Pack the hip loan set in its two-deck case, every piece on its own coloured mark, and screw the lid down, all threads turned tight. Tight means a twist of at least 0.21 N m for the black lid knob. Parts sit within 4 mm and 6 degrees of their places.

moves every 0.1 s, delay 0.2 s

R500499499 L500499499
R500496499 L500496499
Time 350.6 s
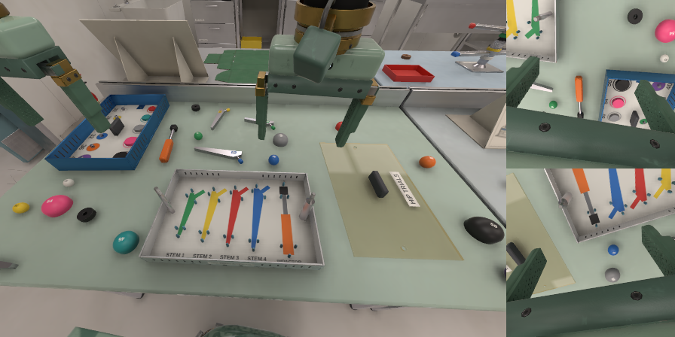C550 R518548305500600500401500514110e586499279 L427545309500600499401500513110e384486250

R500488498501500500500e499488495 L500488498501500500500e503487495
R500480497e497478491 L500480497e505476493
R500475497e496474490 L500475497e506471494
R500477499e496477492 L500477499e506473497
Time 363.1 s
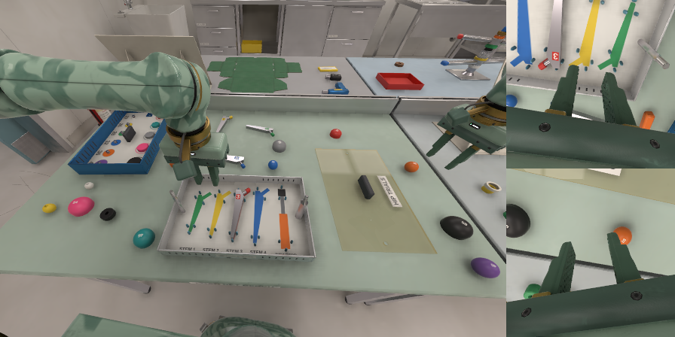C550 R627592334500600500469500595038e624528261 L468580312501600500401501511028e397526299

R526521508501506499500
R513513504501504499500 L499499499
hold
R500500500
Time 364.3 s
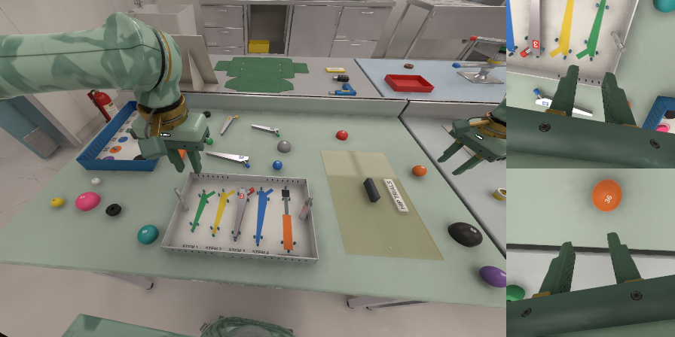C550 R639601337501600501479500598038e620535268 L465578313500600500401500511028e394525297

B500487553
B500486559
B500484565
R500499499 B500482570
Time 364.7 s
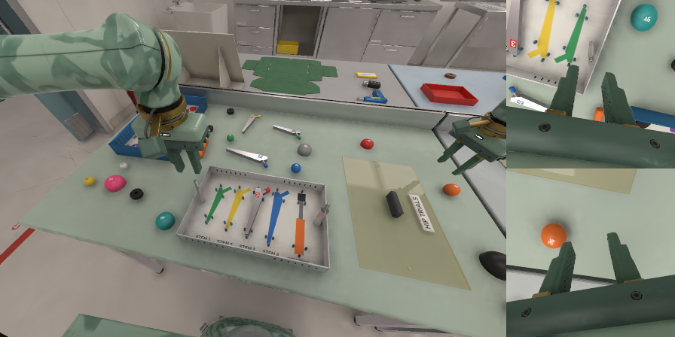C550 R639601337501600500479500598038e620535268 L465578313500600500401500511028e394525297

B500481575
B500481578
B500480580
B500480581
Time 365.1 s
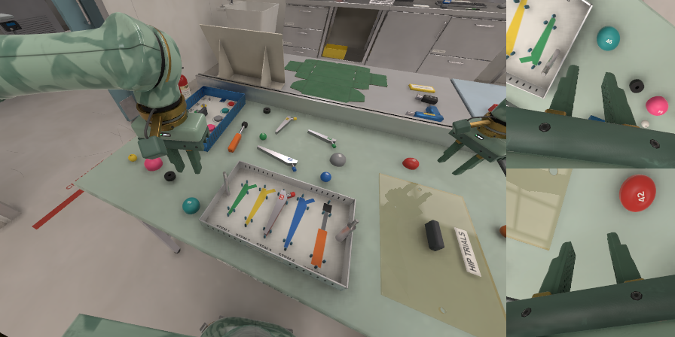C550 R640600337501600500479500598038e621535264 L465578313500600500401500511028e396525300

B500480583
B500480582
B500480580
B500481577
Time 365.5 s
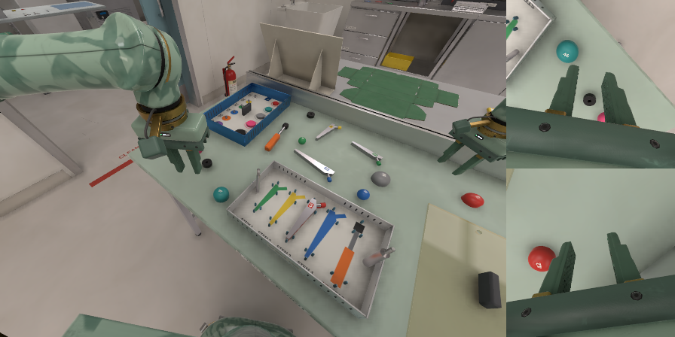C550 R640600337501600500479500598038e620535268 L465578313500600500401500511028e394525297

B500482574
B500483570
B500484565
B499485560
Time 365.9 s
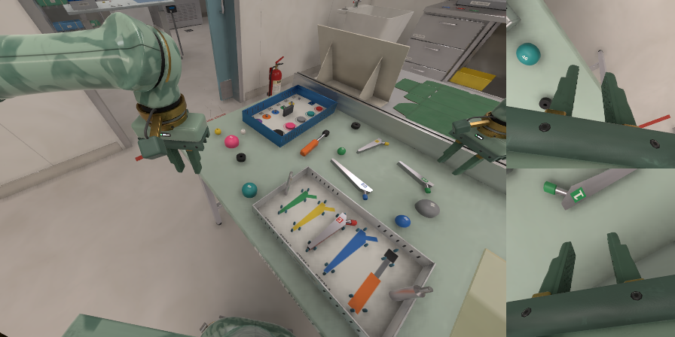C550 R640600337501600500479500598038e620535268 L465578313500600500401500511028e394525297

B499487553
B500488546
B500490538
B500493530
